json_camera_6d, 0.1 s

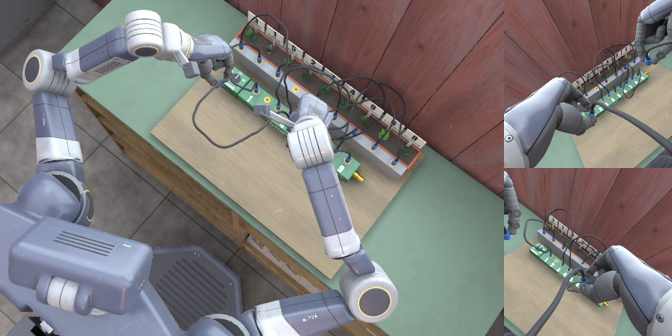R 89 -98 1097, -24 21 95, 45 -84 30, 1, tips 15 36 124, 16 58 125, 7 45 63, -10 43 56, -22 42 51. L -69 -195 1121, 14 51 85, -79 57 -21, 1, tips 15 -35 124, 16 -58 125, 7 -45 63, -10 -43 56, -22 -42 51. Base. Camera 1363, 1 -28 -96
{"right": {"position": [0.089, -0.098, 1.097], "rotation": [-0.860, -0.498, -0.111, 0.450, -0.843, 0.296], "gripper": 0.001, "thumb": [0.015, 0.036, 0.124], "index": [0.016, 0.058, 0.125], "middle": [0.007, 0.045, 0.063], "ring": [-0.010, 0.043, 0.056], "little": [-0.022, 0.042, 0.051]}, "left": {"position": [-0.069, -0.195, 1.121], "rotation": [0.594, 0.640, -0.487, -0.791, 0.574, -0.211], "gripper": 0.001, "thumb": [0.015, -0.035, 0.124], "index": [0.016, -0.058, 0.125], "middle": [0.007, -0.045, 0.063], "ring": [-0.010, -0.043, 0.056], "little": [-0.022, -0.042, 0.051]}, "base": [0.000, 0.000, 0.000]}

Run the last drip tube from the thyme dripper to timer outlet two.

{"right": {"position": [0.089, -0.150, 1.100], "rotation": [-0.834, -0.496, -0.243, 0.430, -0.859, 0.279], "gripper": 0.000, "thumb": [0.018, 0.051, 0.119], "index": [0.019, 0.042, 0.119], "middle": [0.007, 0.045, 0.063], "ring": [-0.011, 0.043, 0.056], "little": [-0.022, 0.042, 0.052]}, "left": {"position": [-0.034, -0.219, 1.119], "rotation": [0.549, 0.585, -0.598, -0.805, 0.562, -0.189], "gripper": 0.000, "thumb": [0.017, -0.048, 0.120], "index": [0.018, -0.046, 0.121], "middle": [0.007, -0.045, 0.063], "ring": [-0.010, -0.043, 0.055], "little": [-0.021, -0.041, 0.052]}, "base": [0.000, 0.000, 0.000]}
